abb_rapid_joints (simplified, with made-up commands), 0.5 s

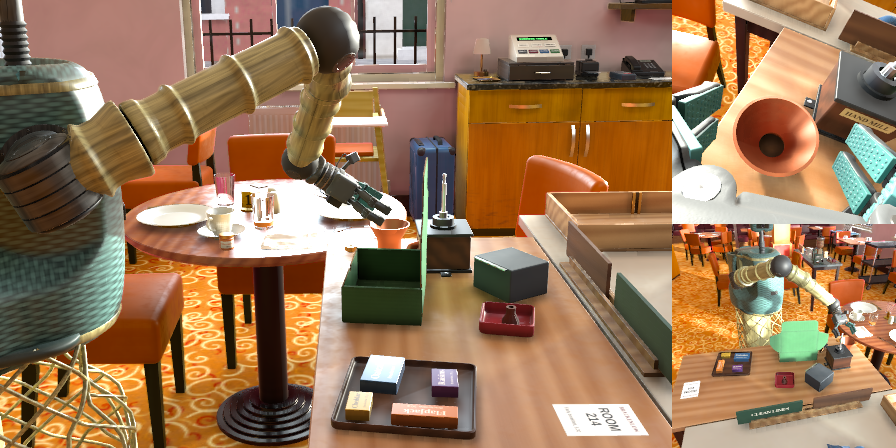R joints 115 -1 51 100 -124 -76 -51, 817 131 901, 80 -24 -55, -29 -96 -1, 112. Torso joints 581. Base. Camera 18 -1481 1408, 37 88 -29, 92 -39 -2
MoveAbsJ [114.6,-0.7,51.0,99.7,-124.1,-75.6,-51.2], v10, fine, tool0;
g_MoveTo 111.8;
Set_torso [581.0];
Set_base [0.0,0.0,0.0];

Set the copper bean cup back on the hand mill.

MoveAbsJ [112.4,-1.1,49.5,97.7,-125.9,-74.4,-50.6], v80, fine, tool0;
Set_base [0.1,0.0,0.0];
